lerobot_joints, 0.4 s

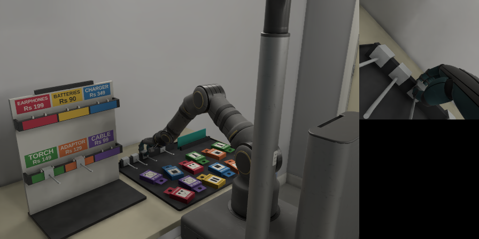R joints 12 57 3 80 -31 -12 23, 685 -68 34, 30 0 -95, 95 -1 30, 16, tips 15 44 100, 18 73 106, 3 73 105. Torso joints 580. Base. Camera -415 714 682, 70 -63 -34, -67 -75 0
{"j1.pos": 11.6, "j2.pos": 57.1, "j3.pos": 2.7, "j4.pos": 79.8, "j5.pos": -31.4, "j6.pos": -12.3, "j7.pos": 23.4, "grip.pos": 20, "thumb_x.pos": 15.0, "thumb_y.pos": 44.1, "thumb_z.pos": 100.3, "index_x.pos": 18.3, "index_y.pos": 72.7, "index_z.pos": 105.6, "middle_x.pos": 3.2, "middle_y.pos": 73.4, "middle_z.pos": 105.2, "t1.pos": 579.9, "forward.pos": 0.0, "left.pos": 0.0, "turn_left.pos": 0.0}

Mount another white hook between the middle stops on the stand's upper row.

{"j1.pos": 13.8, "j2.pos": 52.4, "j3.pos": 5.9, "j4.pos": 81.9, "j5.pos": -33.8, "j6.pos": -9.2, "j7.pos": 24.0, "grip.pos": 2, "thumb_x.pos": 14.4, "thumb_y.pos": 53.0, "thumb_z.pos": 95.5, "index_x.pos": 18.4, "index_y.pos": 67.1, "index_z.pos": 105.6, "middle_x.pos": 3.3, "middle_y.pos": 68.2, "middle_z.pos": 104.5, "t1.pos": 579.9, "forward.pos": 0.0, "left.pos": 0.1, "turn_left.pos": 0.0}
